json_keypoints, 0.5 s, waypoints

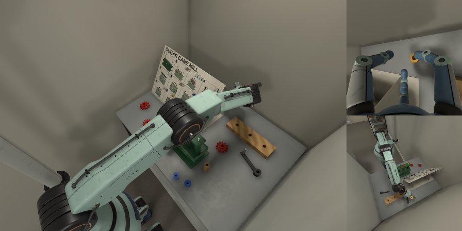R 793 55 938, 45 44 -77, -48 -61 -63, 51, tips 0 -35 146, 28 17 145, -29 17 145. Base. Camera 193 -245 1659, 32 48 -82, 77 -63 -7
{"arm": {"points": [738.2, 1.5, 1031.1, 809.9, 76.2, 960.7, 775.3, 32.9, 915.7], "thumb": [0.0, -34.7, 145.8], "index": [28.3, 16.6, 145.1], "middle": [-29.1, 16.7, 145.4]}, "base": [0.0, 0.0, 0.000]}

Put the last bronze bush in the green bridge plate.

{"arm": {"points": [735.8, 10.2, 1008.8, 812.2, 77.1, 934.5, 766.8, 37.1, 889.9], "thumb": [0.0, -36.0, 146.7], "index": [30.4, 17.5, 146.8], "middle": [-31.0, 17.5, 147.1]}, "base": [0.5, -0.5, 0.000]}
